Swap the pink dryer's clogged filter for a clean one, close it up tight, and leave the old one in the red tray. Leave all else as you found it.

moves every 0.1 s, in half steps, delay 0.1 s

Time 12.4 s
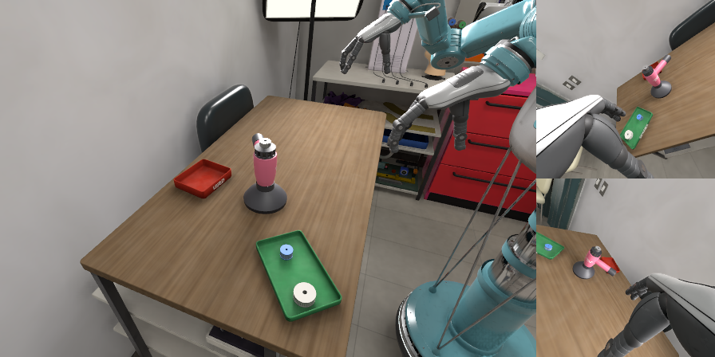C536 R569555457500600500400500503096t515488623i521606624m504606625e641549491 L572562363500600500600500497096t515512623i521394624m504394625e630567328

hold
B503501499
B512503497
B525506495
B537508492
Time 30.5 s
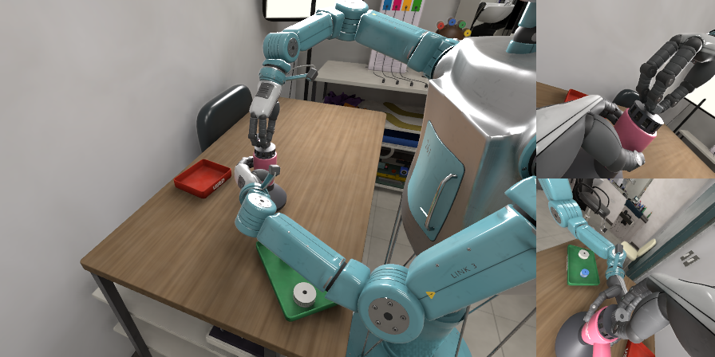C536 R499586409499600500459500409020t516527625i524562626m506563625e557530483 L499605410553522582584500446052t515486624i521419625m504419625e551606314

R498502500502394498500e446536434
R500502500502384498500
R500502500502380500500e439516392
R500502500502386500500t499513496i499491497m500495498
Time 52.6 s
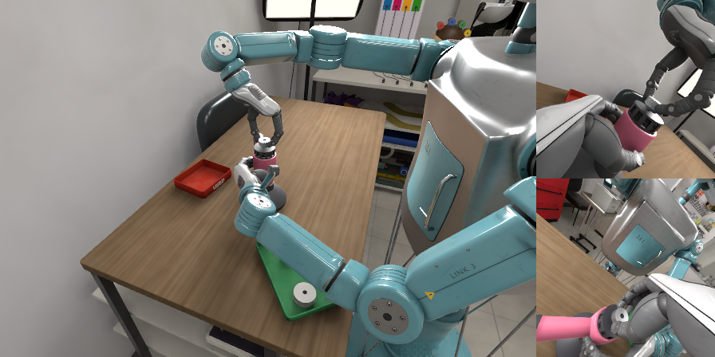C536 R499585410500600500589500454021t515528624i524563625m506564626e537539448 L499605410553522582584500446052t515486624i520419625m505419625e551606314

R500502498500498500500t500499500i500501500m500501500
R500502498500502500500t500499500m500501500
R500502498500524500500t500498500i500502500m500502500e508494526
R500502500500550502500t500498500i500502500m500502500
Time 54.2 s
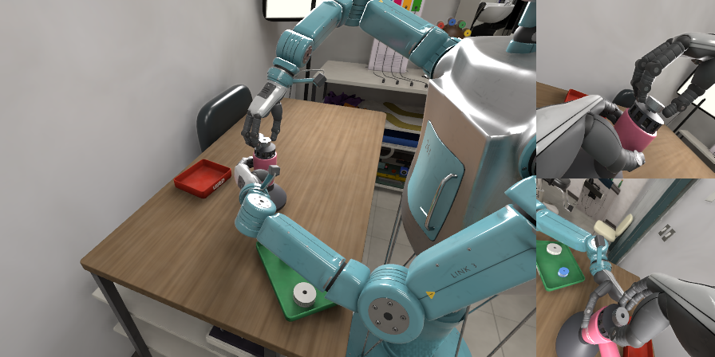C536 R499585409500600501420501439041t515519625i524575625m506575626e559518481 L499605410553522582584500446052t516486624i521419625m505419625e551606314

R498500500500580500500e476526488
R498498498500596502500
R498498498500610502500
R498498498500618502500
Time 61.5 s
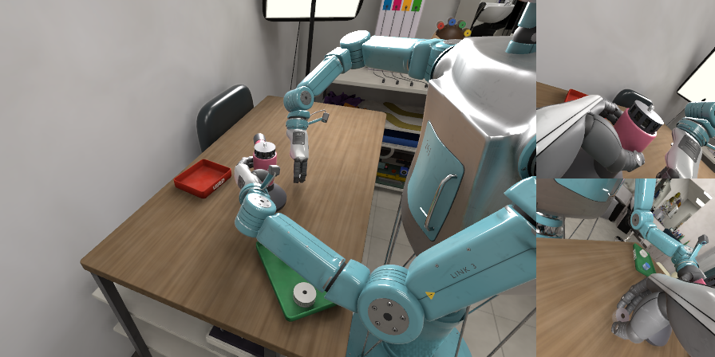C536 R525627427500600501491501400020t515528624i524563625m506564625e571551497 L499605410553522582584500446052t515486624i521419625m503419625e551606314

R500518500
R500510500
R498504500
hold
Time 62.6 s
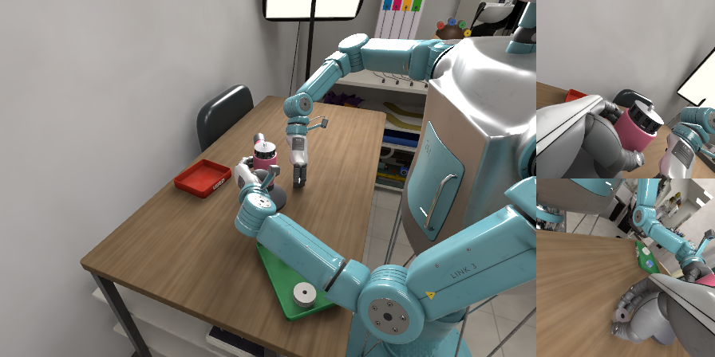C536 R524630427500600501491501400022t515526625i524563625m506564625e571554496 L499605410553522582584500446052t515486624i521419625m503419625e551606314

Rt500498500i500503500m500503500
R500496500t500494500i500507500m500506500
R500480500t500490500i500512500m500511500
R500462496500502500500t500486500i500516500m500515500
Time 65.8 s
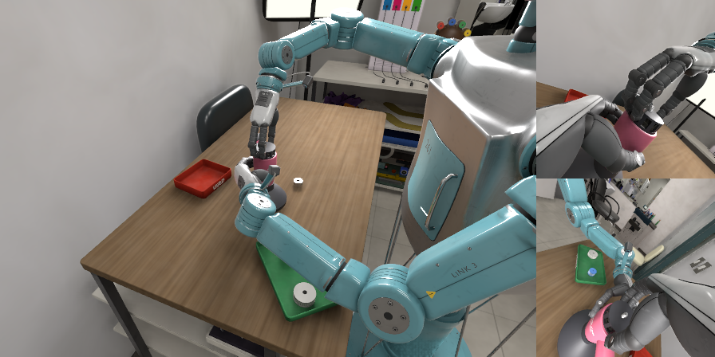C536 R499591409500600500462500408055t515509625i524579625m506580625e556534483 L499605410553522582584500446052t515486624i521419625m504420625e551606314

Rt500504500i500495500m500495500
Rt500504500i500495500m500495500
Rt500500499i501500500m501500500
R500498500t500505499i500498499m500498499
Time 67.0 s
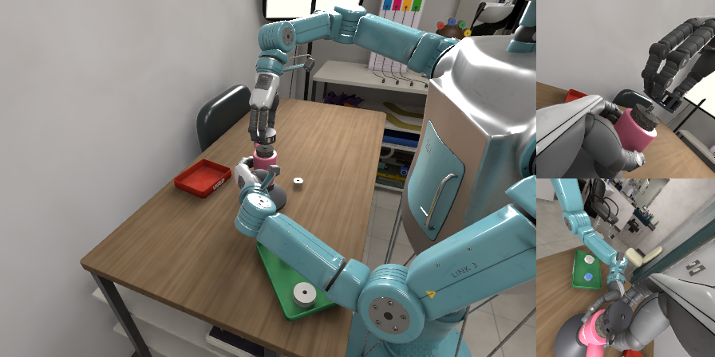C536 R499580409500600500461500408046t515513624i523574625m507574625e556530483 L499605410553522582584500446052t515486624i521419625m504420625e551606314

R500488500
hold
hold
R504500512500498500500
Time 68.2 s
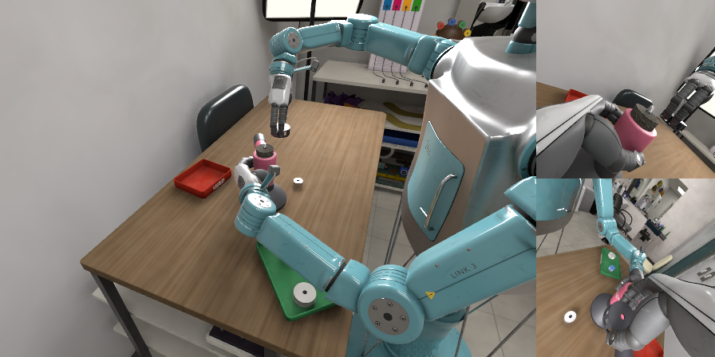C536 R510591435500600500477500403046t515513624i523574625m507574625e571539497 L499605410553522582584500446052t515487624i521419625m504420625e551606314

R518606560500484500500e518540512
R514606552502486500500
R510600542502490500500
R504586530500494500500
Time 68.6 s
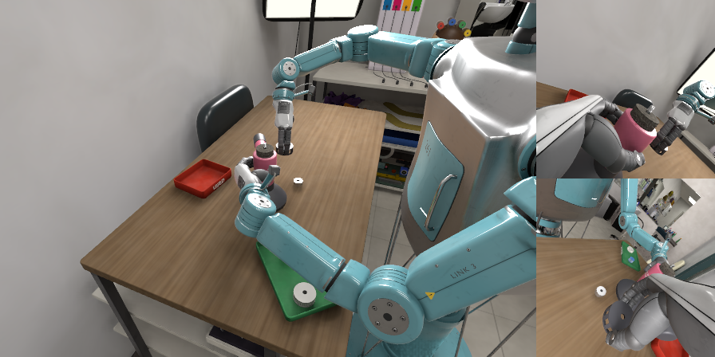C536 R514613447500600500488500401046t515513624i523574625m507574625e576547500 L499605410553522582584500446052t515487624i521419625m504420625e551606314

R502574518500496500500
R502554508
R500536502
R498520500
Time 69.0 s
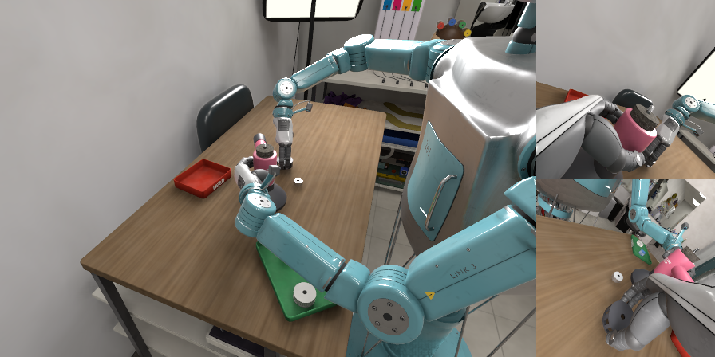C536 R515627450500600500490500400046t515513624i523574625m507574625e575554499 L499605410553522582584500446052t515487624i521419625m504420625e551606314

R500512500
Rt501515498i500494499m499494499
hold
R500502500
hold
Rt500511499i500495499m500495499
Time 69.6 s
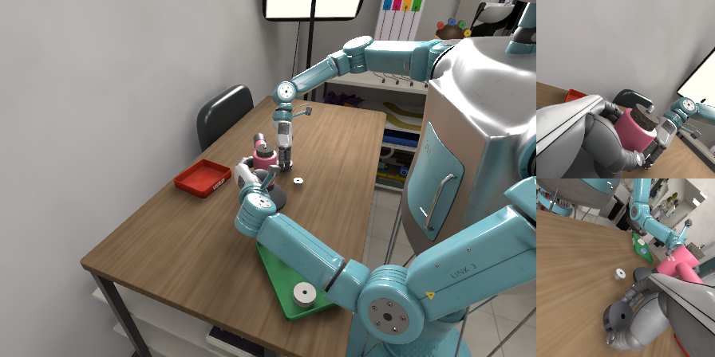C536 R515630450500600500490500400047t515513624i524574625m507575625e575556499 L499605410553522582584500446052t515487624i521419625m504420625e551606314

R500500500t500504500i500498500m500498500
Rt500499500i500501500m500501500
Rt500499500i500501500m500501500
R500502500t500498500i500502500m500502500
Rt500498500i500502500m500503500
Rt500495500i500508500m500508500
Rt500491500i500513500m500513500
Rt500493500
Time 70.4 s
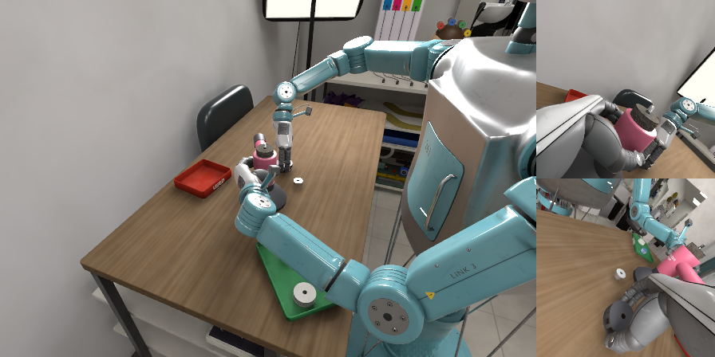C536 R515630450500600500490500400058t515508624i524580625m507581625e575556499 L499605410553522582584500446052t515487624i521419625m504420625e551606314

R500494500t500497500i500507500
R500486500
R500468498e502478504
R498446494
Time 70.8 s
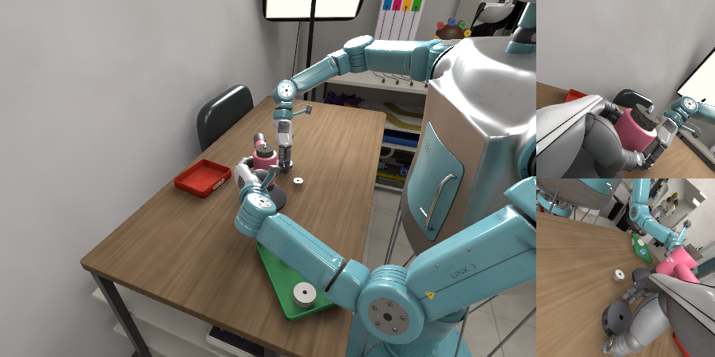C536 R515628450500600500490500400071t515503624i524589625m507590625e575555499 L499605410553522582584500446052t515487624i521419625m504420625e551606314

R496422484500504500500
R494406474500506500500
R492394462500510500500
R488390452500512498500e490452494
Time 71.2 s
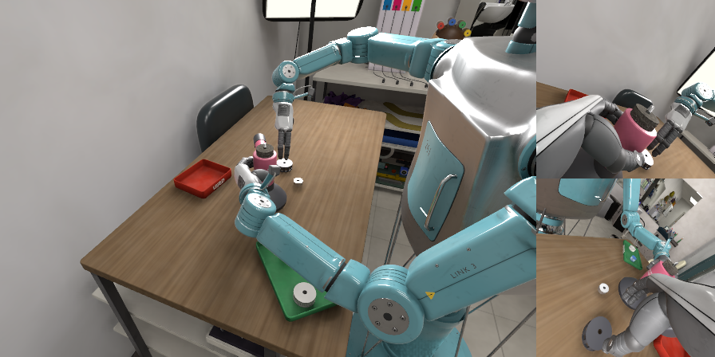C536 R514610446499600500487500401071t515503624i524590625m507590625e576548500 L499605410553522582584500446052t515487624i521419625m504420625e551606314

R482392444500514498500
R476398438500516500500
R469414428500518500500
R465430416500518500500e454456462
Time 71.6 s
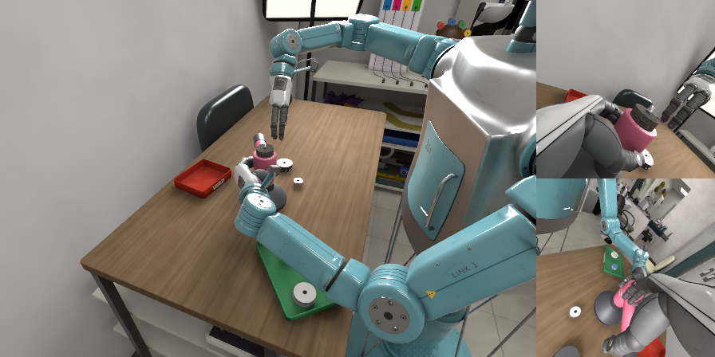C536 R509588434500600501476501403071t515503624i524590625m507590625e572539498 L499605410553522582584500446052t515487624i521419625m504420625e551606314

R461456408500518500500e444460450
R461482408498516500500e442476446
R467508424498512500500e454488454
R476520446
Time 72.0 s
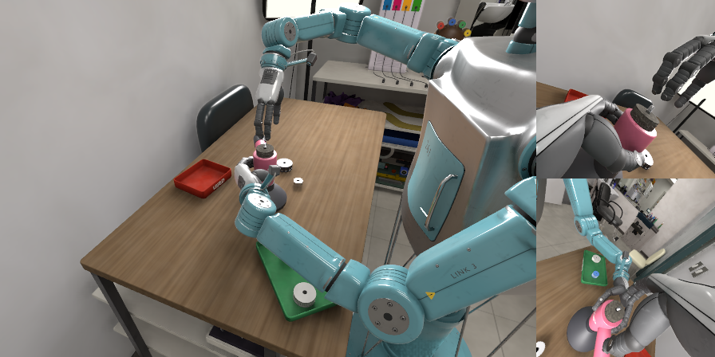C536 R502580415501600501464501407071t515503624i524590625m507590625e561531488 L499605410553521582584500446052t515487624i521419625m504420625e551606314

R488524470500504502500
R496522490
R500512498
R500504500
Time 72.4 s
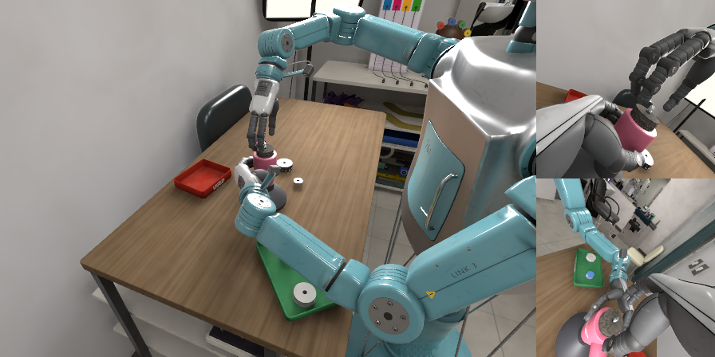C536 R499585409500600501462501408071t515503624i524590625m507590625e556531483 L499605410553522582584500446052t515487624i521419625m504420625e551606314

hold
hold
R500502500t500503500i500497500m500497500
R500506502t500505500i500495500m500495500
R500512502498500500500t500505500i500495500m500495500
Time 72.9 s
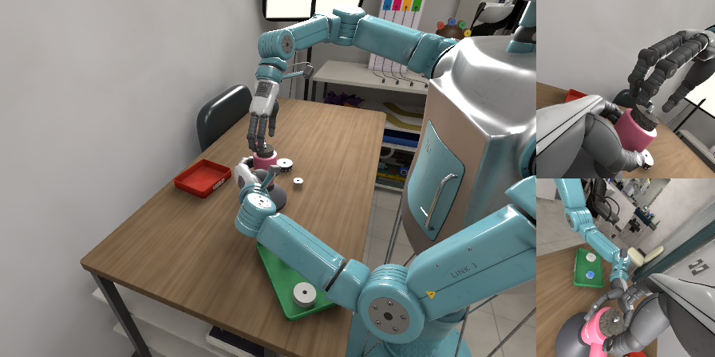C536 R499585409500600501462501408069t515504624i524588625m507588625e556532483 L499605410553522582584500446052t515487624i521419625m504420625e551606314

R500518500t500505500i500495500m500495500
R500520500t500504500i500495500m500495500
R500520500t500504500i500495500m500495500
R500518500t500504500i500495500m500495500
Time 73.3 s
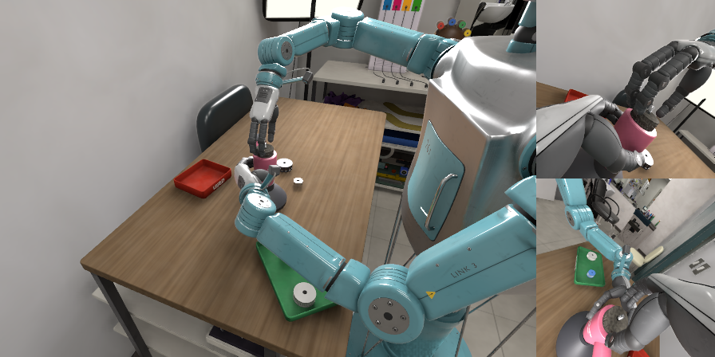C536 R499589409500600500462500408057t515510624i524582625m507582625e556534483 L499605410553522582584500446052t515487624i521419625m504420625e551606314

R500514500t500504500i500495500m500495500
Rt500504500i500495500m500495500
Rt500504500i500495500m500495500
Rt500504500i500495500m500495500
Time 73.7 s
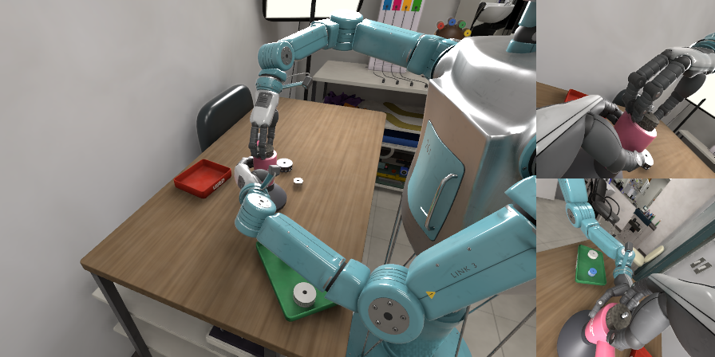C536 R499591409500600500462500408046t515515624i524576625m506576625e556535483 L499605410553522582584500446052t515487624i521419625m504420625e551606314

Rt500504500i500495500m500495500
Rt500499500i500495500m500495500
Rt500501500i500499500m500499500
Rt500506499i500498499m500498499
R500496502t501512498i499497499m500496498
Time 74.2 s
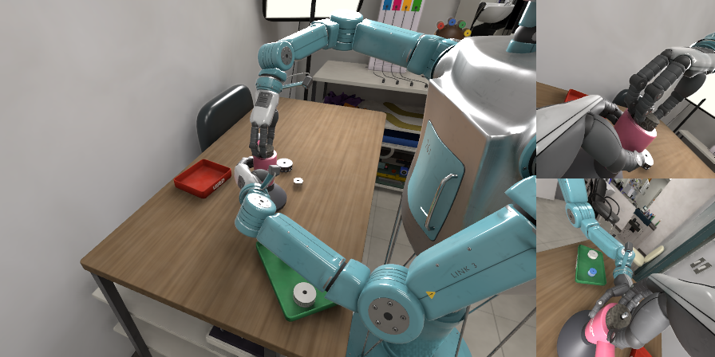C536 R499591409500600500462500408041t515515625i524571626m506572626e556535483 L499605410553522582584500446052t515487624i521419625m504420625e551606314

R500488500t501515498i499495499m500494498
R500478500i499494499
R500468500i499493499m500492498
R500458500t500513498
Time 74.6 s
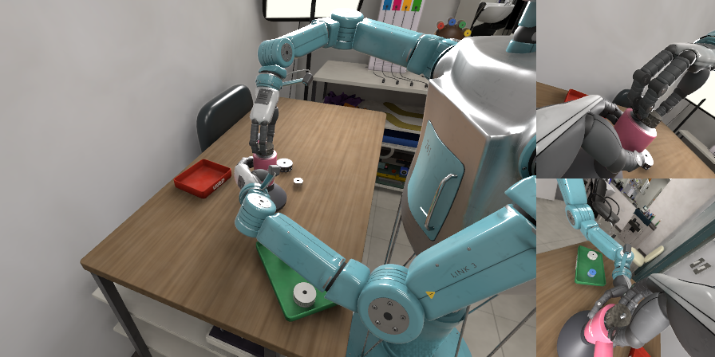C536 R499588409500600500462500408038t516518624i524571625m507572625e556534483 L499605410553522582584500446052t515487624i521419625m504420625e551606314

R500452500e504474498
R500454500
R500466500
R500478500
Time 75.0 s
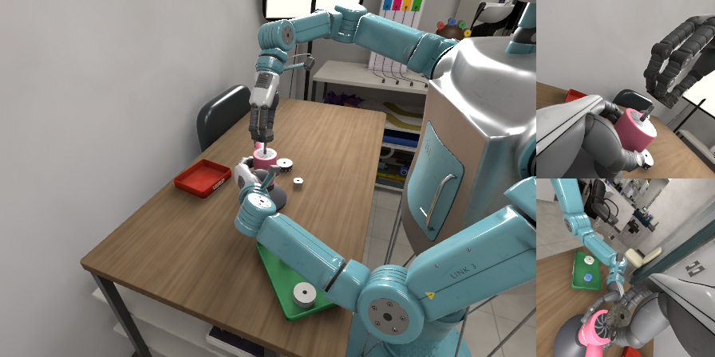C536 R499579409500600500462500408038t515518624i524571625m507572626e557530483 L499605410553522582584500446052t515487624i521419625m504420625e551606314

hold
R500496500
hold
hold
R488500504500506500500 Lt502481498i500512499m500508499
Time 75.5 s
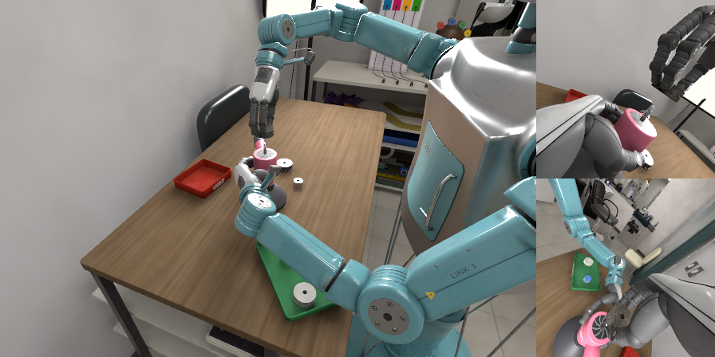C536 R499577409500600500462500408038t515518624i524571625m507572626e557529483 L499605410553522582584500446052t515487624i521419625m504420625e551606314

R474498512500514500500 L498500500t500501500i500501500m500501500
R454502520500528500500 Li500499500m500499500
R438512528500540500500t501511498i500494499m499493498 L500500500t500501500i500498500m500498500
R424528537500548500500t501509499i500495499m499494498e488494484 Lt500501500i500498500m500498500
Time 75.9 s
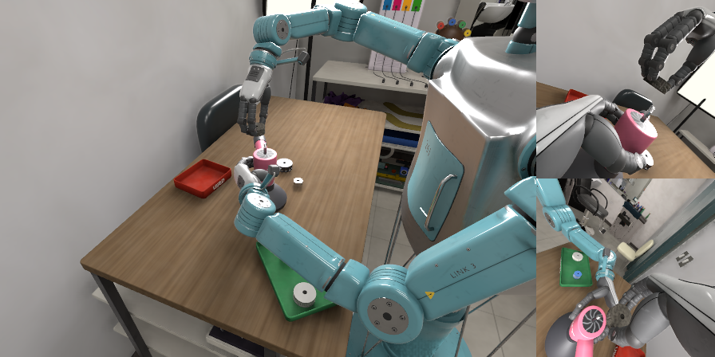C536 R492577412500600500449500414038t515518624i524571625m507572626e556529482 L499605410553522582584500446057t515490624i521418625m504419626e551606314

R414544539500554500500t501511498e484498478 Lt500501500i500497500m500497500
R412560541500558502500t501512498i499494499m500493498e474506470 Lt500507500i500492500m500493500
R414574539500560502500t501514498 Lt500506500i500494500m500495500
R414582539500558502500 L496500496t500503500i500497500
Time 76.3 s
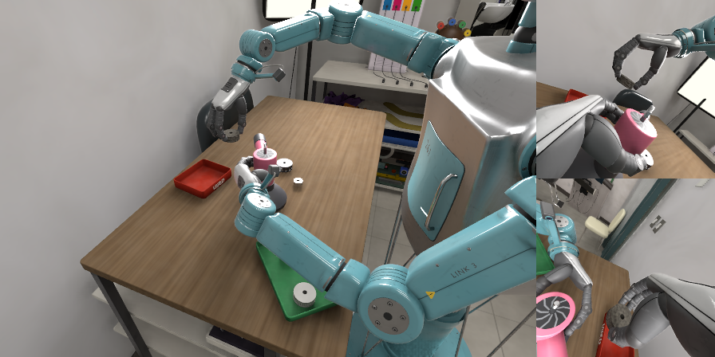C536 R474588421501600499419500441038t515518624i524571625m506571625e552529477 L499605410553522582584500446066t515493624i521412625m504413626e551606314

R416584537502556502500 L492496486i500502500
R422584533502552502500 L482492470
R430582529500546502500 L474488456t500499500
R446574520500536502500e470548440 L468486444498504502500
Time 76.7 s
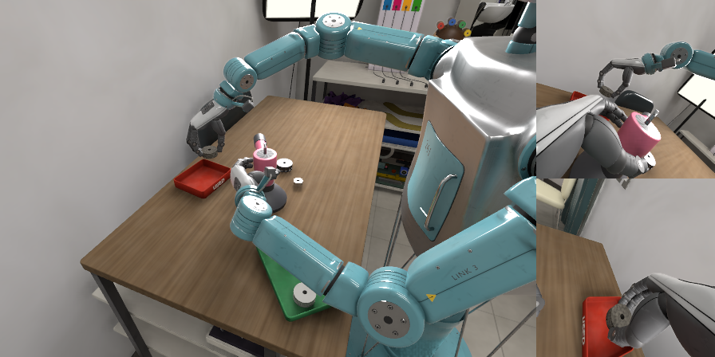C536 R457605428500600499403500477038t515518624i524571625m506571625e544536467 L496604406553522582584500446068t515495624i521412625m504412626e550605313

R462562514502524500500e480542448 L470486436494510504500
R480542506502512500500 L482492436488518508500
R494530502 L496498440482526514500
R498512502500500502500t501509499i499495499m500495499 L510502446478536520500
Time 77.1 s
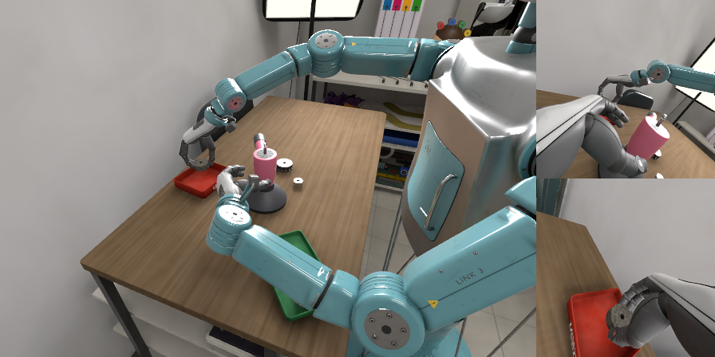C536 R450617430501600500400501492038t515518624i524571625m506571625e539546456 L492602392559529575578500438067t515495624i521413625m504412626e545601307

R500504502 L522508448476542524500
L526508450478544526500
L526510448478546528500
L526508450480546530500
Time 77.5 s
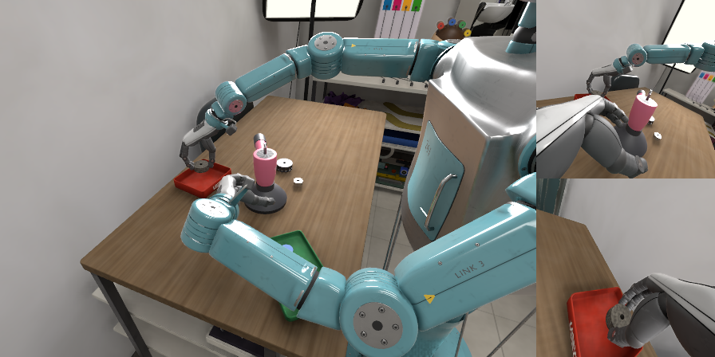C536 R450618431500600500400500492038t515518625i524571625m506571626e539547456 L496605380571552548556500417067t515495624i521413625m504412626e538593303

L528510450484544532500
L530510450488544532500
L530510450488546534500
L532510450492546534500
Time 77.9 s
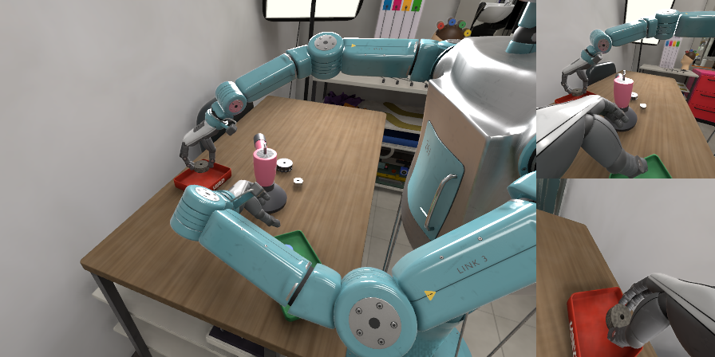C536 R450618431500600500400500492038t515518625i524571625m506571626e539547456 L502608368567572518526500403067t515495624i521413625m504412626e535587300

L532510448496544534500
L532512446498544534500
L532512446500544534500
L534512446504544534500e518496452
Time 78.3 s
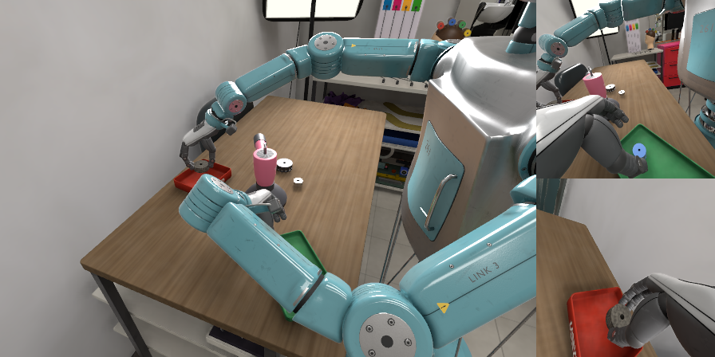C536 R450618431500600500400500492038t515518625i524571625m506571626e539547456 L508611356548588497493500400067t515495624i521413625m504412626e536586294

L534510446506544534500e518486438
L534512444510546534500e524488436
L534514444512544532500e532496440
L532516446514542528500
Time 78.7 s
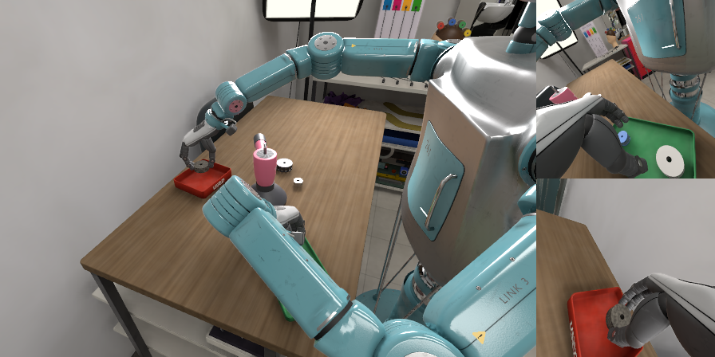C536 R450618431500600500400500492038t515518625i524571625m506571626e539547456 L515614343521597491461500408067t515495624i521413625m504412626e540585282

L530520450514540526500
L522524460514532520500
L516528470510522512500
L508526484506512506500
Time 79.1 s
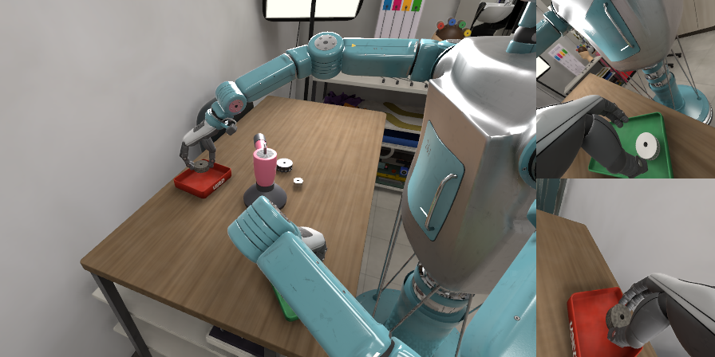C536 R450618431500600500400500492038t515518625i524571625m506571626e539547456 L519618334502600498438500421067t515495624i521413625m504412626e548585271

L502518494
L500510500
L500504500
hold
